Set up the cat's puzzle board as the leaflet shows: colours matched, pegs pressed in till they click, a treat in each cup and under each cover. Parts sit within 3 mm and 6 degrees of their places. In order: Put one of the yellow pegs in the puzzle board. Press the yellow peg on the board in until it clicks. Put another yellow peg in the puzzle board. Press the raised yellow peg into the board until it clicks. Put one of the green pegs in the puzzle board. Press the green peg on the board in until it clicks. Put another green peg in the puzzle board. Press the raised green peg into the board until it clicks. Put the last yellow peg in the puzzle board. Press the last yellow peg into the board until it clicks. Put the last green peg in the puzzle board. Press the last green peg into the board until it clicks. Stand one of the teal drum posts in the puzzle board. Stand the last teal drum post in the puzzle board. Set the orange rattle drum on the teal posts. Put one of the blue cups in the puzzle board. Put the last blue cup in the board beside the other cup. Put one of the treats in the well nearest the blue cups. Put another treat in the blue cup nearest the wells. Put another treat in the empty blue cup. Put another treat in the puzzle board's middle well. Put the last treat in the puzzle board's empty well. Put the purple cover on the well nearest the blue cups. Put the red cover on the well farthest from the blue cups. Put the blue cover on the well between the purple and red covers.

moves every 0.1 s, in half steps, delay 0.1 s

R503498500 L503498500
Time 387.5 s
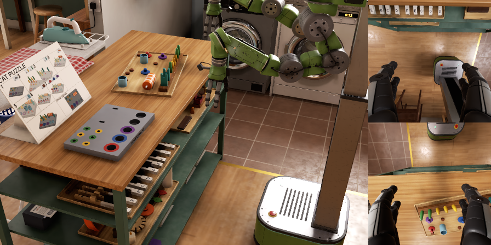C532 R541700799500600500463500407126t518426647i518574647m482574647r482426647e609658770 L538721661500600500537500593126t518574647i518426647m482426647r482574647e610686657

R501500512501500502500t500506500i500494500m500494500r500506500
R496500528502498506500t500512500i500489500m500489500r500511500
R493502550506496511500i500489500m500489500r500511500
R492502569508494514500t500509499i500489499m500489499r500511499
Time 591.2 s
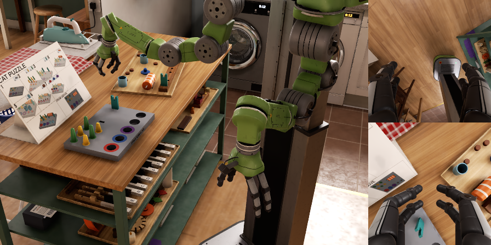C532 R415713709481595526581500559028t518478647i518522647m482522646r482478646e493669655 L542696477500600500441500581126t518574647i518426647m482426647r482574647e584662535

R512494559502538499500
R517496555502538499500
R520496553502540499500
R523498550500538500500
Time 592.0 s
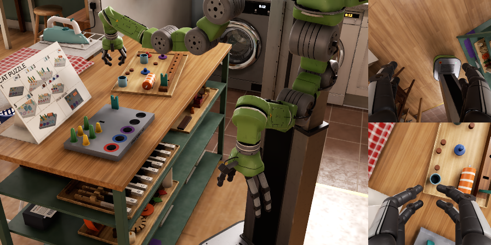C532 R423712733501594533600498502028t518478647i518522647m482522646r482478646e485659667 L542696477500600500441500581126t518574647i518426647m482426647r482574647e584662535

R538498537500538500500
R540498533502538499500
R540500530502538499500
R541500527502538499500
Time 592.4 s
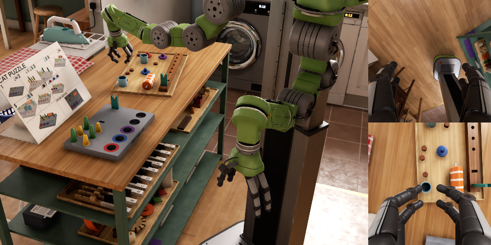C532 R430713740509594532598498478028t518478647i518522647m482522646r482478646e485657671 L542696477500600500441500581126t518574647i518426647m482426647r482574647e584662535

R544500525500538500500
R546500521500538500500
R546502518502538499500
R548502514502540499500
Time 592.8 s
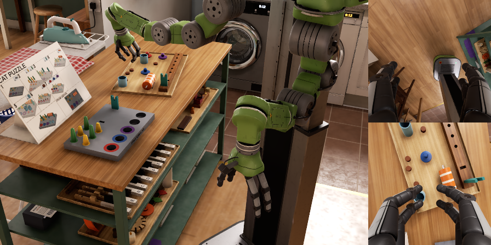C532 R439713744518594528588498452028t518478647i518522647m482522646r482478646e486655675 L542696477500600500441500581126t518574647i518426647m482426647r482574647e584662534

R548502511500538500500
R549502508500538500500
R548502504502538499500
R548504501502538499500
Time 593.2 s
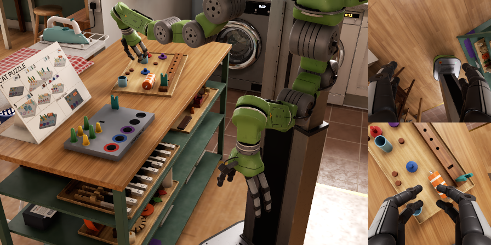C532 R449714747525594523570498429028t518478647i518522647m482522646r482478646e488655678 L542696477500600500441500581126t518574647i518426647m482426647r482574647e584662534

R550504500500538500500
R549504495500538500500
R551506491500540500500
R550506487500540500500
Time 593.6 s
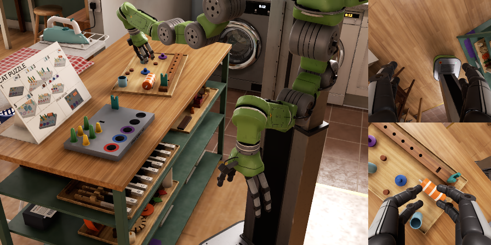C532 R460716746531594514545499411028t518478647i518522647m482522646r482478646e492658679 L542696477500600500441500581126t518574647i518426647m482426647r482574647e584662534

R550506487500538500500
R549508483500538500500
R547508479500538500500
R549510475500538497500
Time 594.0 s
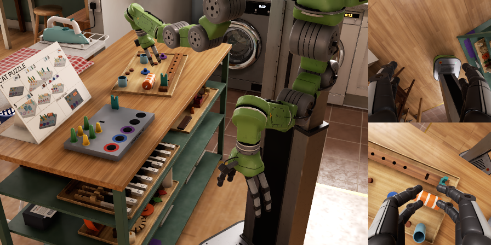C532 R469717742533594507521499402028t518478647i518522647m482522646r482478646e496660679 L542696477500600500441500581126t518574647i518426647m482426647r482574647e584662534

R548512474499538498500
R543512475500534500500
R539512475500530500500
R531514479500524500500
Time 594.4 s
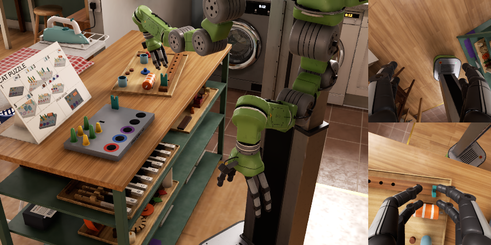C532 R478720737534594498496500400028t518478647i518522647m482522646r482478646e502664677 L542696477500600500441500581126t518574647i518426647m482426647r482574647e584662534

R524514482500520500500
R516512488500512500500
R510512493500508500500
R506508495
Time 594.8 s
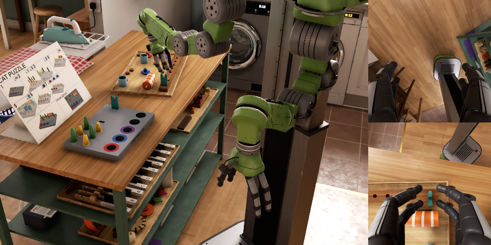C532 R482723734533594495483500401028t518478647i518522647m482522646r482478646e506667674 L542696477500600500441500581126t518574647i518426647m482426647r482574647e584662534

hold
hold
R505510496t500504500i500497500m500498500r500503500
R508524497499502498500t500506500i500495500m500496500r500505500
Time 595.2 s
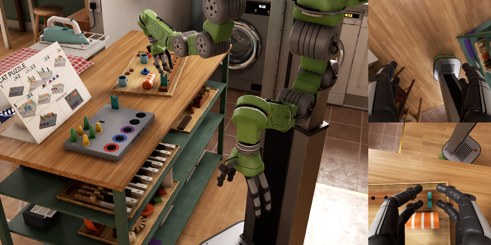C532 R482724733533594494482500402027t518478647i518522647m482522646r482478646e506668674 L542696477500600500441500581126t518574647i518426647m482426647r482574647e584662534

R508536497
R504542499t500506500i500495500m500496500r500505500
R502536499t500506500i500495500m500496500r500505500
R502526499t500506500i500495500m500496500r500505500
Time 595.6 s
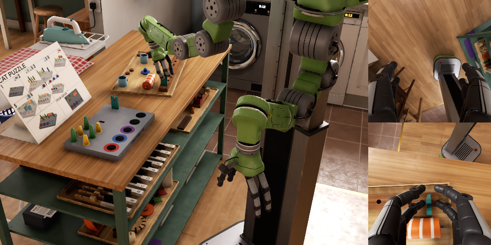C532 R483732733534594493481499402015t518486647i518517647m482518646r482483647e506671674 L542696477500600500441500581126t518574647i518426647m482426647r482574647e584662534

R502512499t500506500i500495500m500496500r500505500
R502502499501500502500t500506500i500495500m500496500r500505500
Rt500506500i500495500m500496500r500505500
Ri500495500m500496500r500505500
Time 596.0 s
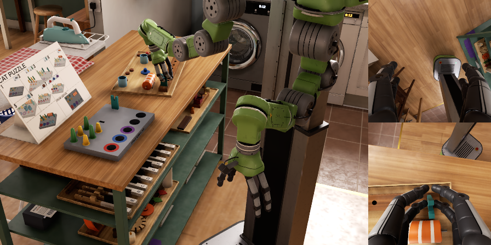C532 R483735733534594493481500402002t518493647i518511647m482513646r482489647e506673674 L542696477500600500441500581126t518574647i518426647m482426647r482574647e584662534

Ri500495500m500501500r500501500
Rt500502499i500498499m500498499r500503499
Rt500510495i500487493m500486494r500514493
R504498499t500505497i500495497m500493497r500506497
R504494499t500504498m500494498
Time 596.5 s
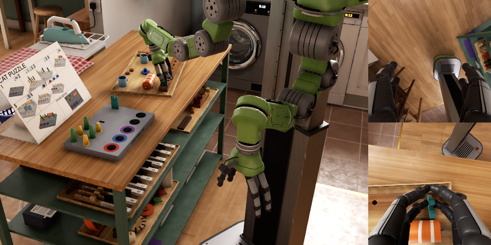C532 R483734733534594493481500402000t518496647i518508647m482513647r482490647e506673674 L542696477500600500441500581126t518574647i518426647m482426647r482574647e584662534

R503490500
R502480499i500496498r500506498
R502472499t500503498
R502468499
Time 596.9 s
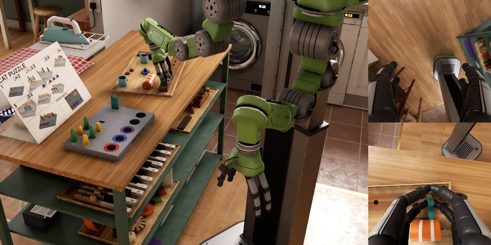C532 R483733733534594493481500402000t518496646i518509646m482512646r482490647e506672674 L542696477500600500441500581126t518574647i518426647m482426647r482574647e584662534

R503470500
R503480500
Rt500503499
hold
